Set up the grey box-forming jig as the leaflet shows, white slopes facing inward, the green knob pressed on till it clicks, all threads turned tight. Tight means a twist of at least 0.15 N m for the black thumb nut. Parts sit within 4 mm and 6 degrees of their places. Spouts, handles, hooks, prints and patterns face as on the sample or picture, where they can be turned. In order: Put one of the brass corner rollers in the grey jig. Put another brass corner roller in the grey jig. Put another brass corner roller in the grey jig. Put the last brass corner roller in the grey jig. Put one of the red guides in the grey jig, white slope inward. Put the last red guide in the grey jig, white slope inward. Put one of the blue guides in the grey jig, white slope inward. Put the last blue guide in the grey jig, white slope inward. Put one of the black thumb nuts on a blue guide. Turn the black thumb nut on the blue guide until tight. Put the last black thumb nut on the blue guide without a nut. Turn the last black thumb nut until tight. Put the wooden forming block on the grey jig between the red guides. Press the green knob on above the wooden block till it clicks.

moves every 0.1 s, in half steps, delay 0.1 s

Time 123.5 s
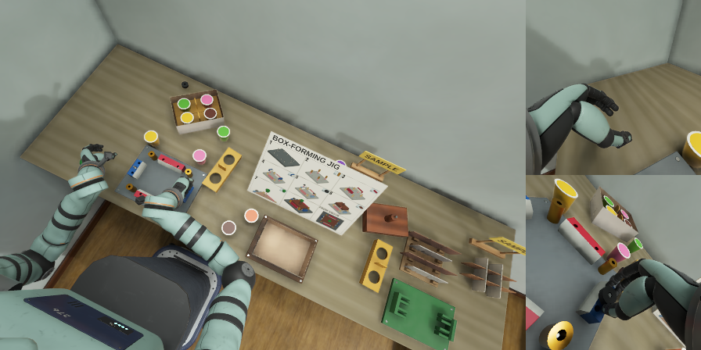C572 R457724302500600500541500591021t505523604i519557606m502555605e505686232 L395710331527578556591499458039t512487604i517435605m504435605e363707241

R499496497t503493500i499505500m500506500
R499492497t505491500i499509499m501510500
R501486498t505494500i499506499
R501476498500498500500i499502500m501504500
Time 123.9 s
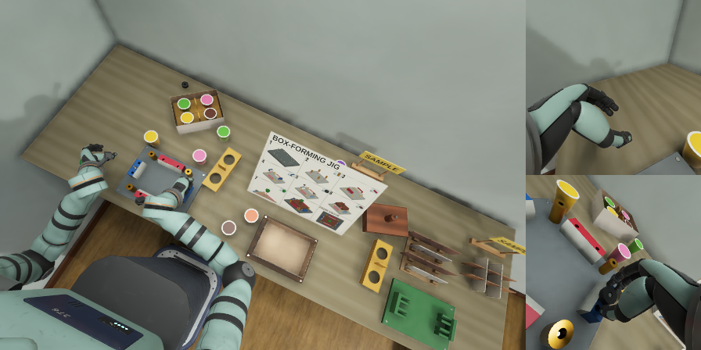C572 R457723302500600500540500592035t509516604i518564605m503562605e505686232 L394710331527578556591499458039t512487604i517435605m504435605e363707241

R501464498500496500500m501500500e506490510
R501454498500494500500
R501450498500492500500i500499500
R499460497500492500500t501501501
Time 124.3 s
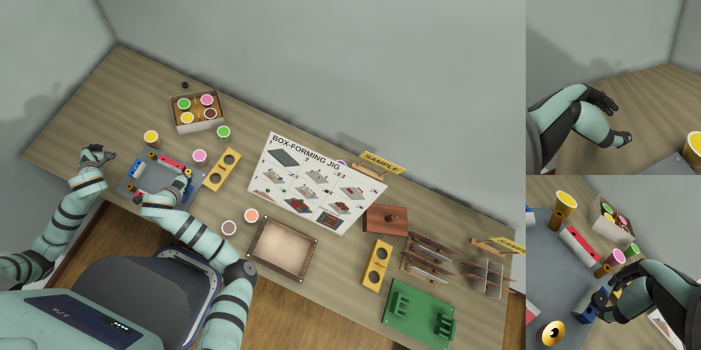C572 R457715302500600500536500593037t512514604i517564605m504564605e507684234 L395710331527578556591499458039t512487604i517435605m504435605e363707241

R501470498500492500500
R501482498
hold
hold
